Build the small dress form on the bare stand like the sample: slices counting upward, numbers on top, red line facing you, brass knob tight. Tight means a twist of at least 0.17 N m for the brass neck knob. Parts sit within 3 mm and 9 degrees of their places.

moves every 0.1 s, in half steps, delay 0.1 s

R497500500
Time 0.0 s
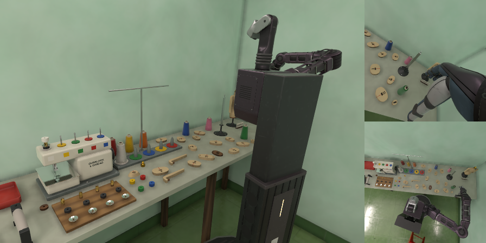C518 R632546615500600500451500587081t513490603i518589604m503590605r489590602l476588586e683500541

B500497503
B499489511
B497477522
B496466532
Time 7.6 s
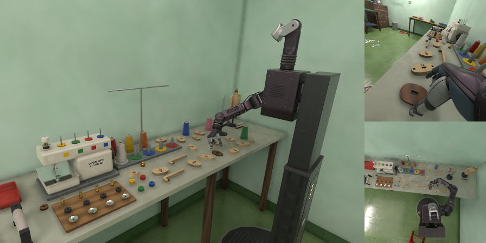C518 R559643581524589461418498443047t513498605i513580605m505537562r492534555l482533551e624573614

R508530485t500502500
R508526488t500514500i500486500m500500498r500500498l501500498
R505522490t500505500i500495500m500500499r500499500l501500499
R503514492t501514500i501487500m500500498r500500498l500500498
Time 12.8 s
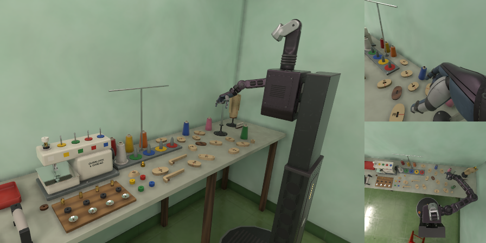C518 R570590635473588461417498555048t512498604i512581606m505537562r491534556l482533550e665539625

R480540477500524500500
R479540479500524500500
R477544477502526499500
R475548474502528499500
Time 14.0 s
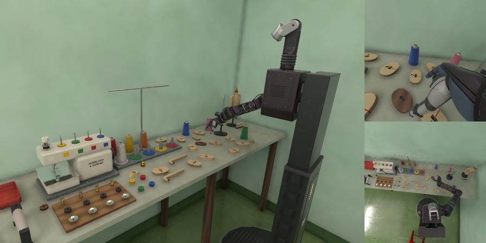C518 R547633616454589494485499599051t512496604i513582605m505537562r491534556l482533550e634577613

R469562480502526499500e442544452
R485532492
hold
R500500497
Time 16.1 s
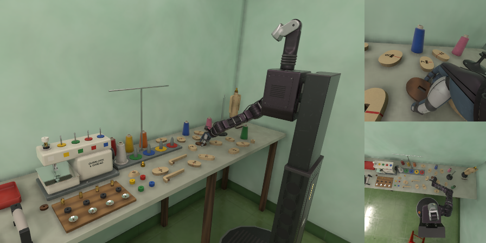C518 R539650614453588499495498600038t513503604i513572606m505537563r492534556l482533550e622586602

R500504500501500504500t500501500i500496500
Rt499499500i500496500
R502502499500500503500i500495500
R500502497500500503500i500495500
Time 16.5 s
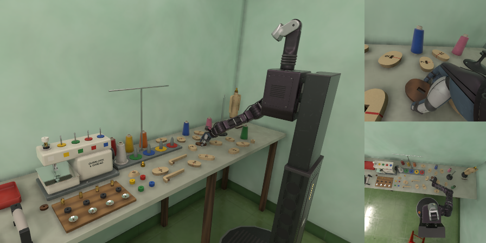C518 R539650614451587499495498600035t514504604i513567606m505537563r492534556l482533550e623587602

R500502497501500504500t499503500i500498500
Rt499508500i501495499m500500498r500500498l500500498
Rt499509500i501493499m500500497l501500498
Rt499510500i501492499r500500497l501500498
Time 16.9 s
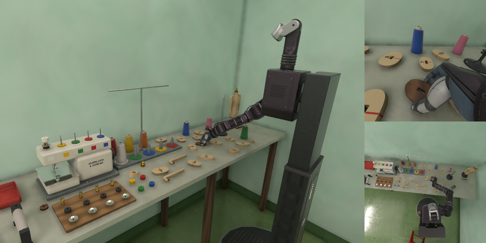C518 R539650614449586499495498600034t514504604i513566605m505537561r492534554l482533549e623587602

Rm500500497l501500498
Rr500500498
R503482503502496499500m500500497r500500498l500500498
R506450510502490499500r500500498l500500498e519470537
R515414526500478500500e541446562
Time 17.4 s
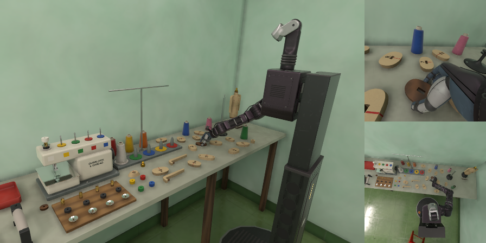C518 R539649614449586499494498600034t513505604i513565605m505537558r492534552l483533547e624587602

R527392543500462500500t501509500m500500498r500500498l500501498e566420581
R537382560500448500500e582400585
R541382568499440498500e583384576
R544384571499442498500e577380560
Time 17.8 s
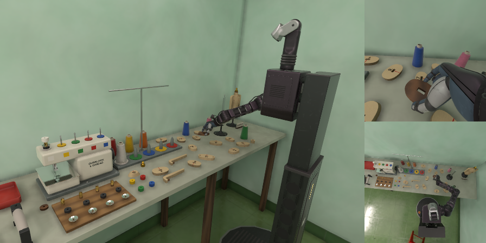C518 R544630622451586487471498596033t513505604i513566605m505537555r492534550l482534545e635572617

R542390566500452500500m500501499r500501499l500501499e565384544
R540396563500464500500
R537402560500476500500
R540402561499484498500
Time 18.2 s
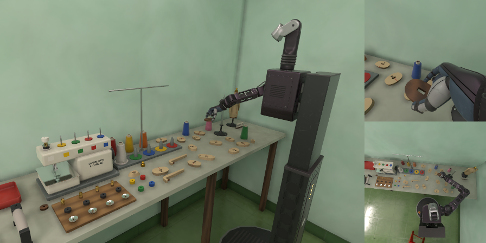C518 R553606637459587471439498580034t513505604i513566605m505538554r492535548l482535544e650545627

R544400562499490498500
R547396565499492498500
R550400566499492498500
R555400569499488498500t502509500i500493499r500501500
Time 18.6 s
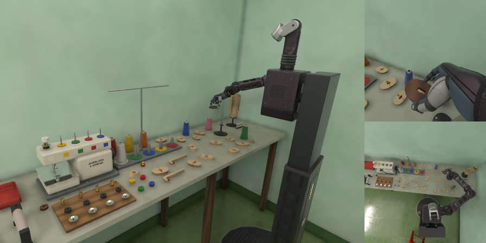C518 R562586650462587468434499575034t513505604i513566605m505538554r492535548l482535543e658534627

R561404572499484498500
R565414574500482500500
R563428572502482499500
R552458559502484499500
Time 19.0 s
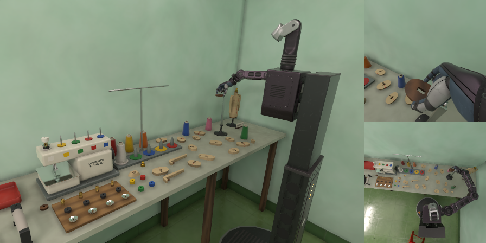C518 R573570663465587464428500569034t514505605i512566605m505538554r492535548l482535543e662531626

R532496536500488500500
R516518515
R505514503
R502504499502500499500
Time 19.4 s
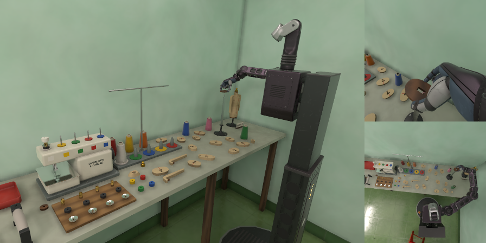C518 R581567672468587461422500563034t515505605i512566605m505538554r492536548l482535543e659532627

hold
hold
R502510496501496502500t499509500i501492499
R505520496503494503500
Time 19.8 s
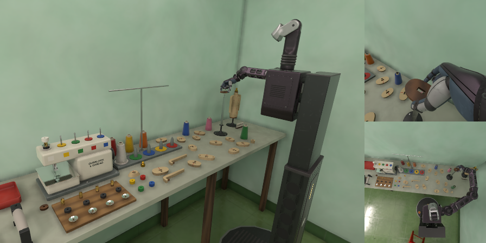C518 R581567672469587462422500563034t515505605i512566605m505538554r492536548l482535543e659532627

R503526497503494503500
R500524497
R499526496
R499526496e500502500
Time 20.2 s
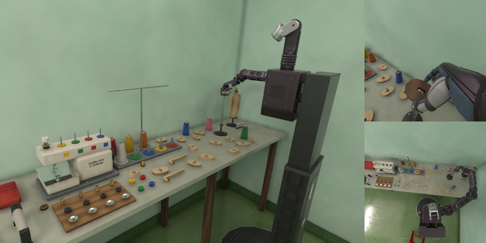C518 R582573672469587462420498560034t513505605i513566605m505538554r492536548l482535543e659534627

R499528496e499506498
R500530497e497510500
R500548497e496522498
R500566497e493528501
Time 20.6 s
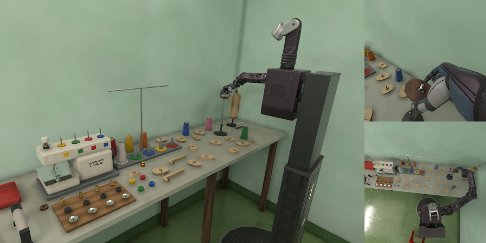C518 R582579672469587462420498560034t514505605i513566605m505538554r492536548l482535543e659536627

R502580499e489534499
R502586499
R500590497
R500594497
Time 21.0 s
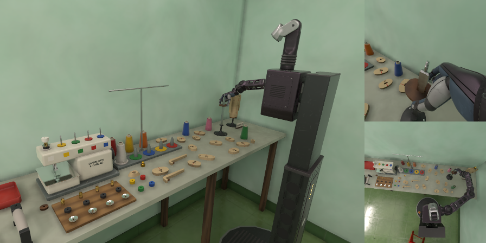C518 R582595672469587461420498560034t514505605i513566605m505538554r492536548l482535543e657542627

R500592497
R502592499
R500590500
R500588500
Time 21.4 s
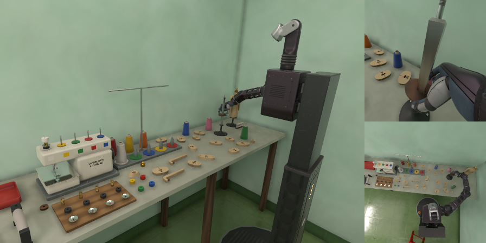C518 R582614672469587461420498560034t514505605i513566605m505538554r492536548l482535543e651553625

R500576497
R500560497
R500544500
R500530497
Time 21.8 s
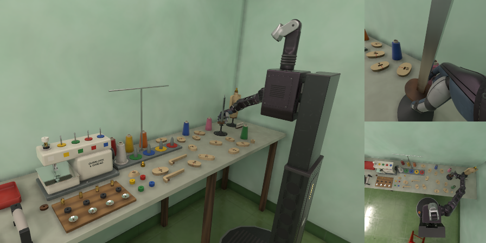C518 R582629672469587461420498560034t514505605i513566605m505538554r492536548l482535543e640563622

R500516497
hold
hold
hold
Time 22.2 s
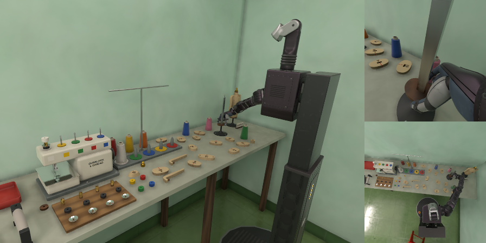C518 R582632672468587462420498560034t515505605i513566605m505538554r492536548l482535543e631566619

R500500497502500499500t499507500i500494500
R500500497503500497500t499502500i500498500
R500500497503500497500t500499500i500501500
R502496499t500497500i500503500
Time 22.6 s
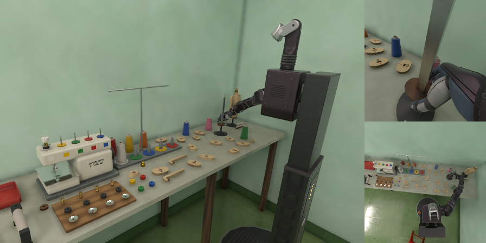C518 R582632672470588463420498560035t515504605i513567605m505538554r492536548l482535543e634566620

R512482511500500500500t500495500i500505500
R524464519498500501500t499488499i500516500m500499504r500499502l500500502e476486503
R531458518497500503500t498492500i500514500m500499506r500498503l500500503e497482508
R535464512t498497500m500499506r500499505l500499502e540482513
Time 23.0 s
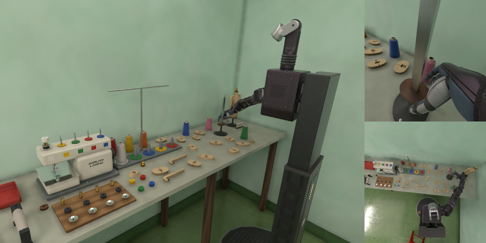C518 R585628675469587462420498560049t514496604i512578606m505537556r492535549l482535545e632565620

R537470505500500500500m500500504l501498503e577484512
R536478492r500500503l501498503e592484507
R537484473m500500502l500499503e606482503
R541494453m500500501r500500502
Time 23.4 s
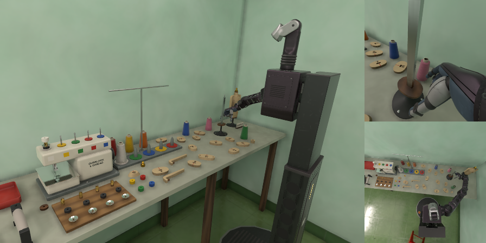C518 R593623675469587462420498560051t513496605i512583605m505537562r492534554l482533549e649560623

R543500433500502500500l500500501
R536504417500504500500
R512508404500508500500
R483510405500512500500
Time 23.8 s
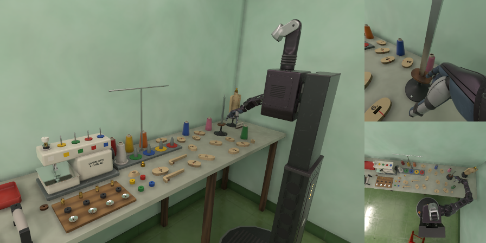C518 R600624663469588463422498562051t513496605i512583605m505537562r492534556l482533550e667556621

R458508431500510500500
R446504463500508500500
R448498490500502500500
R460490500
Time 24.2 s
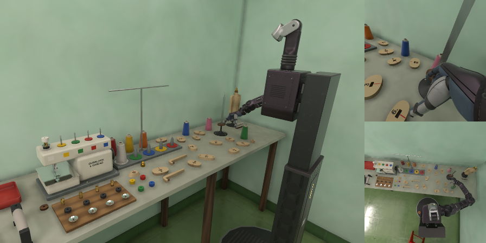C518 R591625652466588466426498568051t513496605i512583605m505537562r492534556l482533550e671553620

R481482487
R498480470
R503486473e511478501
R501492486
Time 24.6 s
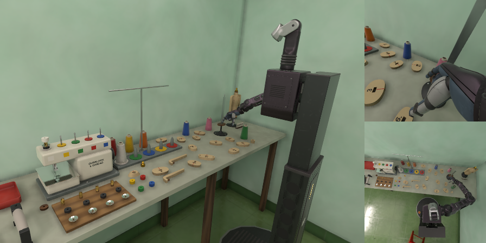C518 R589622649466588466426498567051t513496605i512583605m505537562r492534556l482533550e671551621

hold
hold
hold
B499503500
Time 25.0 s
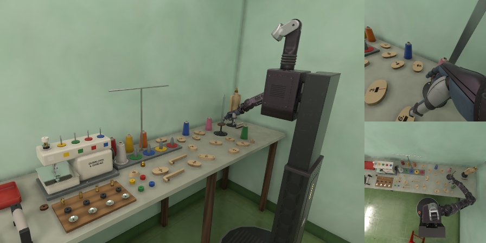C518 R589622648466588465426498567051t513496605i512583605m505537562r492534556l482533550e671549621

B498513500
B495526500
B493539500
B491550500
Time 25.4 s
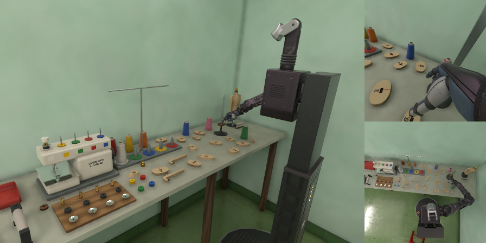C518 R584622641466587465426498567051t513496605i512583605m505537562r492534556l482533550e665549613

B490557500
B488561500
B488562500
B489558501
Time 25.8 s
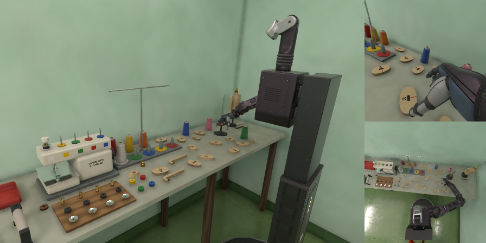C518 R570622618466588465426498567051t513496605i512583605m505537562r492534556l482533550e652549591

B491552501
B493543500
B494531500
B496517500
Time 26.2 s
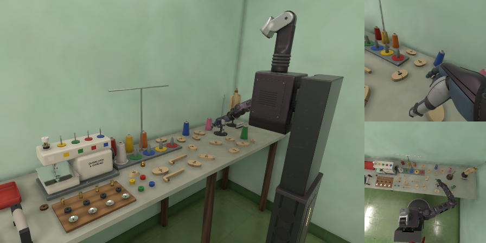C518 R560622602467588466426498567051t513496605i512583605m505537562r492534556l482533550e643549577

B501507500
B508505500
B517510500
B526518500
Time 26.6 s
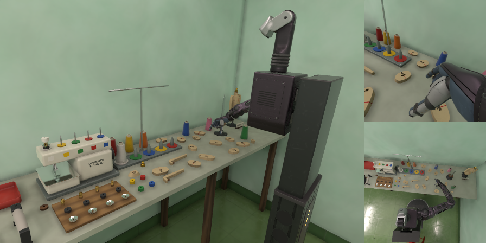C518 R558622601466587465426498567051t513496605i512583605m505537562r492534556l482533550e639549573

B534525500
B541530500
B547533500
R497500500500500500500 B552536500
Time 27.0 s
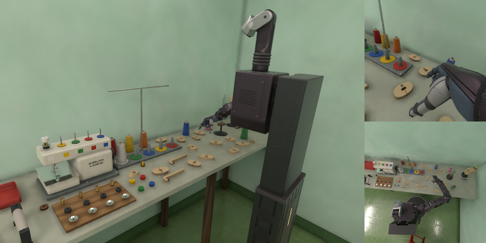C518 R538622603466588466426498567051t513496605i512583605m505537562r492534556l482533550e623549576

B554538500
B555539500
B555538500
B553537500
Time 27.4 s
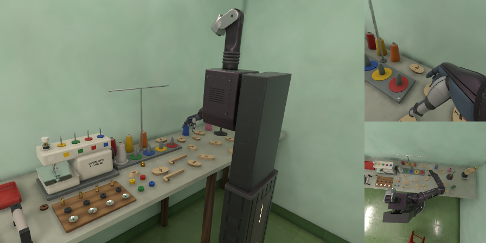C518 R506622607466588465426498567051t513496605i512583605m505537562r492534556l482533550e588549580

B550535500
B544531500
B538526500
B530521500
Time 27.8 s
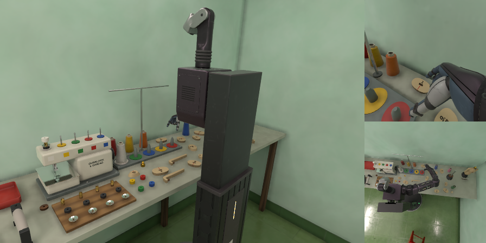C518 R482622610467588465426498567051t513496605i512583605m505537562r492534556l482533550e565549583

B521515500
B513509500
hold
hold
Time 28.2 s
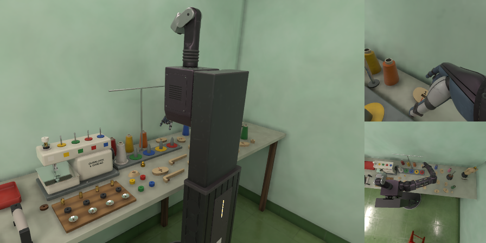C518 R475622611467588465426498567051t513496605i512583605m505537562r492534556l482533550e557549584

hold
hold
hold
hold
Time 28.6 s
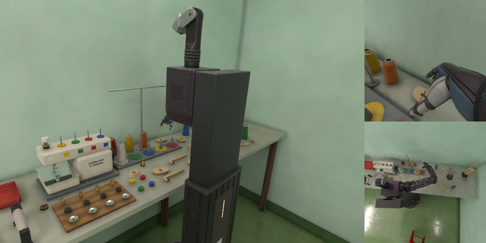C518 R476622611466588465426498567051t513496605i512583605m505537562r492534556l482533550e557549584

hold
hold
R496524517502502499500
R495552537503506497500
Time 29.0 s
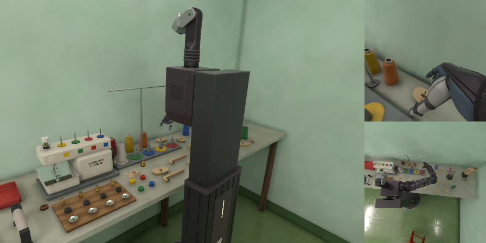C518 R475623613467588466426498567051t513496605i512583605m505537562r492534556l482533550e556550584

R494570548503514497500
R496568546503520497500
R493560528503520497500
R489548509502516499500
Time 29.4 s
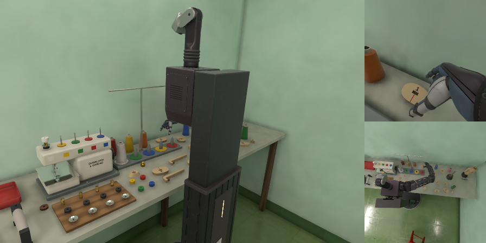C518 R474637621465589471434498575051t513496605i512583605m505537562r492534556l482533550e548561583

R492530499
hold
hold
hold
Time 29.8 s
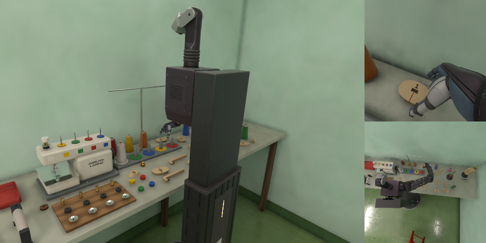C518 R473641622464589472436498577051t513496605i512583605m505537562r492534556l482533550e546564582

hold
hold
hold
R499496498
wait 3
R488522492t500504500i500495500
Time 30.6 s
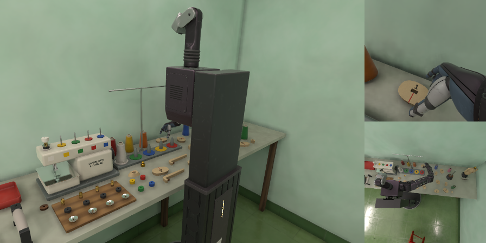C518 R473641622464589472436498577051t513496605i512583605m505537562r492534556l482533550e546564583

R478544487
R476548484t500504500i500496500
R484534488t500504500i500496500
R493516492t500504500i500496500
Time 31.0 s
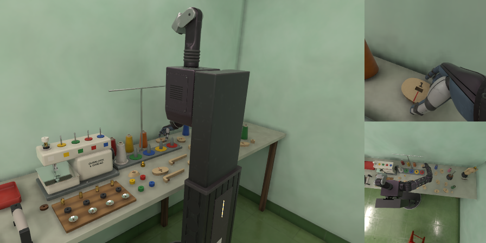C518 R470647620464589472436498577045t513500605i512578605m505537562r492534556l482533550e542570580

R499504496500502503500i500496500
Rt500503500i500496500
R500498497497500503500t500503500i500496500
Rt500503500i500496500
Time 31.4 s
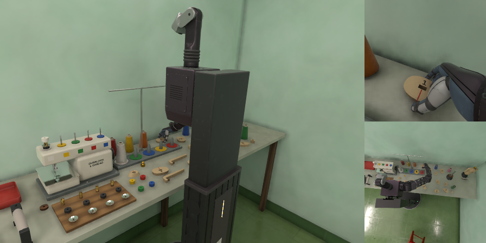C518 R469650620462588472437498578039t513504605i513573605m505537562r492534556l482533550e541572579

R499500498498500504500t500503500i500496500
Rt500501500i500498500
R500498497498500501500t501507500i501493500m500500499r500500498l500500499
R500498497498500501500t500513500i501487499m500500497l500500498
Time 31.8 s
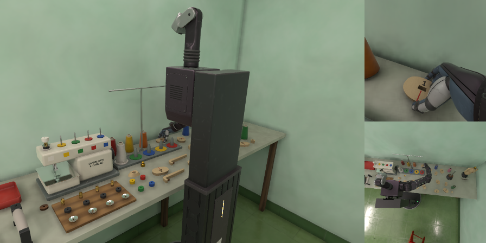C518 R469650620461587471437498578036t513505605i512570605m505537562r492534556l482533550e541574578

Rt500515499i501485498r500500497l501500498
Rt500516499i501485498m500500497l501501498
Ri501485498m500500497r500500498l501501498
Rt501516498r500500498l500500498
